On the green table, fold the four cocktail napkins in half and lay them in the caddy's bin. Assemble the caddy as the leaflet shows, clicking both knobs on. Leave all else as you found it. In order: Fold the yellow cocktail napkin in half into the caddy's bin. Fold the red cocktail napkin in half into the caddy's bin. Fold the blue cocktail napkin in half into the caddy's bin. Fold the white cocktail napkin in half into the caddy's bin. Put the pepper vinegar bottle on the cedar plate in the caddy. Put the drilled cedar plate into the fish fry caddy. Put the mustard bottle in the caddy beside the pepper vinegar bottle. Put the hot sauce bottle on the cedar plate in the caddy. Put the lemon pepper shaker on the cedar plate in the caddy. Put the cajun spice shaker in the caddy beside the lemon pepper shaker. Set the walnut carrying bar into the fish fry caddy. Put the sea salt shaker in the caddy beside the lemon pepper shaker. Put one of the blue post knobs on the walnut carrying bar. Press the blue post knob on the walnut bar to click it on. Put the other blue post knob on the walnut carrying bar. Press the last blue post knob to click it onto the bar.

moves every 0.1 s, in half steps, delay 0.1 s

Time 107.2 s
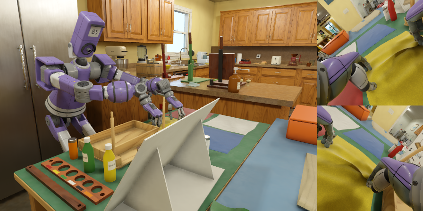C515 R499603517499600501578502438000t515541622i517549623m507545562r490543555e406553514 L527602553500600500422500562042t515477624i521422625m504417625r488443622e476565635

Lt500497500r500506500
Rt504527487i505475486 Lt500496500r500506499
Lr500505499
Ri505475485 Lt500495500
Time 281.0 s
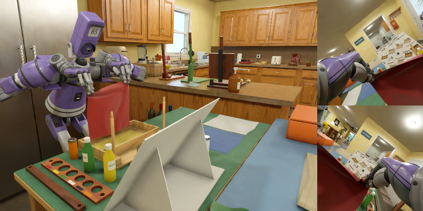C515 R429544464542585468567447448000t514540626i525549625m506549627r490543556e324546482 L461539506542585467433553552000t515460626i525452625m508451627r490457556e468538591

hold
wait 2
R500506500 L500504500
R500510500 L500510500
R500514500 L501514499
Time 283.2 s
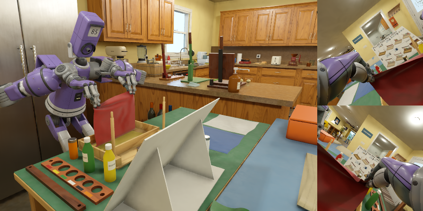C515 R437556458540586469568449447000t514540626i525549625m506549627r490543556e329551482 L469551500540586469432550553000t515460626i525452625m508451627r490457556e468544592

R518520484 L518522487
R518524484 L517524486
R517524486 L518524487
R515526487 L517524486
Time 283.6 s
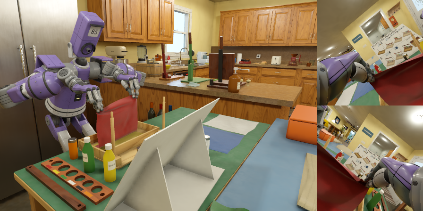C515 R441561455540586469568449447000t514540626i525549625m506549627r490543556e332553482 L473556497540586469432550553000t515460626i525452625m508451627r490457556e468546592

R518526487 L518526487
R517524486 L517524486e499504499
R517524486 L517524486
R517524486 L517522486
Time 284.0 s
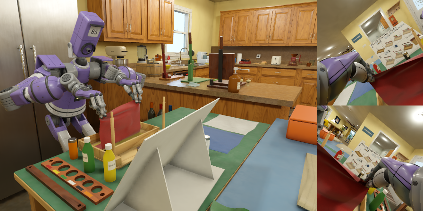C515 R444566453540586469568449447000t514540626i525549625m506549627r490543556e335556482 L477561494540586469432550553000t515460626i525452625m508451627r490457556e468548591

R517524486 L517524486
R518522487 L520522486
R518522487 L518522487
R517520486 L518522487
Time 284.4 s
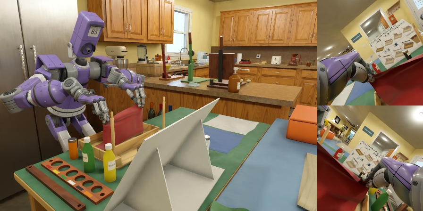C515 R448571450540586469568449447000t514540626i525549625m506549627r490543556e338558483 L480566491540587469432550553000t515460626i525452625m508451627r490457556e467550591

R517520486 L517520486
R517518486 L515518487
R518518487 L517516489
R517516486 L517516489
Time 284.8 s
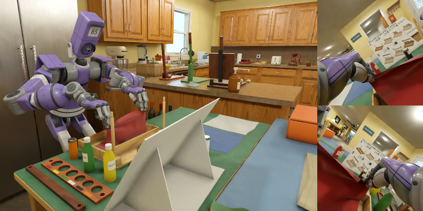C515 R452575447540586469568450447000t514540626i525549625m506549627r490543556e342560483 L484570488540587470432550553000t515460626i525452625m508451627r490457556e466552590

R515514487499500501500 L515514487
R514512489 L514514489
R513512490 L514514489
R513514490 L513514490
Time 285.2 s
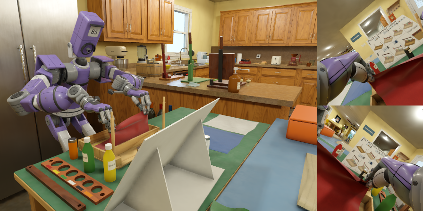C515 R455578444540586469568450447000t514540626i525549625m506549627r490543556e345561484 L487572486540586469432550553000t515460626i525452625m508451627r490457556e464553588

R511514489 L511514491
R508512491 L510512493
R507512496 L506512494e500496497
R503512497e501498499 L503512497e500496500
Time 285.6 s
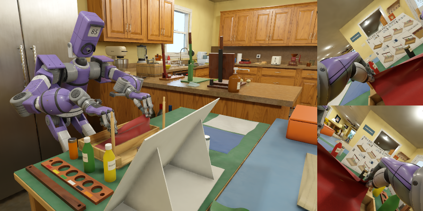C515 R457580443540586469568450447000t514540626i525549625m506549627r490543556e347563484 L489575484540587469432550553000t515460626i525452625m508451627r490457556e464553587

R500512500 L501510499e499502499
R499510499 L500512500
R499514501 L500512500
R500512500 L501512501
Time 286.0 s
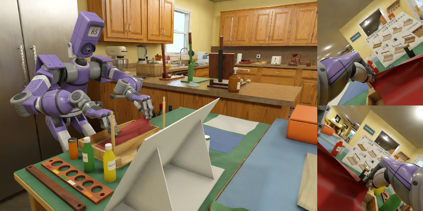C515 R457583443540586469568450447000t514540626i525549625m506549627r490543556e347563484 L489578484540586469432550553000t515460626i525452625m508451627r490457556e463554587

R500512500 L500512500
hold
R500504500 L500504500501500501500
hold
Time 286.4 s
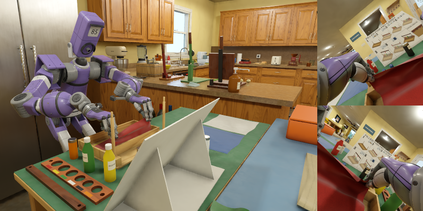C515 R457584443540586469568450447000t514540626i525549625m506549627r490543556e347563485 L489579484540587469432550553000t515460626i525452625m508451627r490457556e463555587

hold
hold
R497502500 L496500504
R494502503 L493500507
R493504504501500501500 L492502509
